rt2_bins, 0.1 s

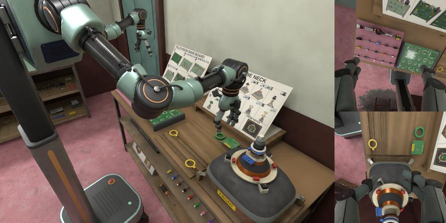R 445 -551 266, 0 0 -100, 99 -14 0, 53, tips 0 -36 145, 12 34 147, -12 34 146. L 656 237 360, 0 0 -100, 0 -100 0, 126, tips 0 75 145, 12 -74 147, -12 -74 147. Base. Camera -139 -849 760, 56 61 -56, 72 -69 -4

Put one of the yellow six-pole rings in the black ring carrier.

0 129 145 119 128 128 132 147 128 128 128 128 128 128 128 128 128 128 128 128 128 128 128 0 128 128 128 128 128 128 128 128 128 128 128 128
